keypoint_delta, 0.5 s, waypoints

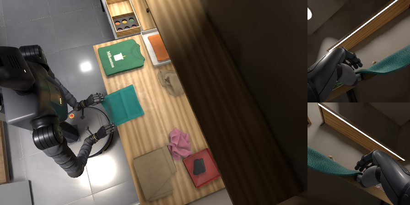R -208 1369 271, 83 26 49, 23 -96 14, 9, tips 16 38 122, 21 60 124, 4 63 124, -13 62 122, -27 64 109. L -296 1369 464, 93 26 24, -25 97 -7, 16, tips 15 -33 123, 21 -62 125, 4 -65 124, -13 -62 121, -28 -64 110. Base. Camera 2136, 7 95 32, 100 -7 0

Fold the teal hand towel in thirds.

R499504500501495500499504499t499500503i500496502m500493502r500491500l500491500 L498504499502490501496512500t500497501i500508501m500508501r500507500l500509500 B500500500
